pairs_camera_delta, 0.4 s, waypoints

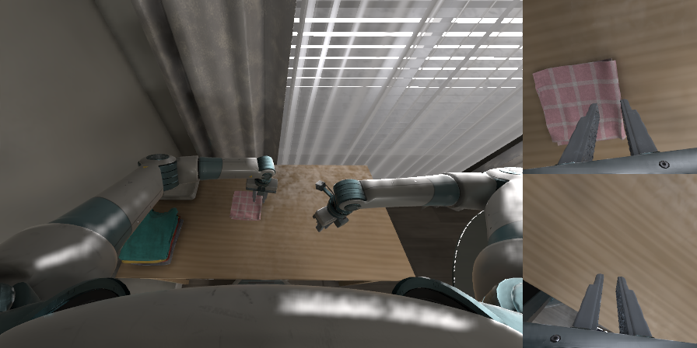R 239 207 685, 0 58 81, 91 -35 25, 20. L -12 125 853, -9 57 82, 99 12 3, 33. Base. Head 0 54. Camera 1591, 0 -58 -82

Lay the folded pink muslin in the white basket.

R: position x=-1 y=+0 z=+0 | L: position x=+3 y=+31 z=+39 rotation rx=+0.0 ry=-0.4 rz=-0.7 | base forward=+0 left=+0 turn_left=+0.0
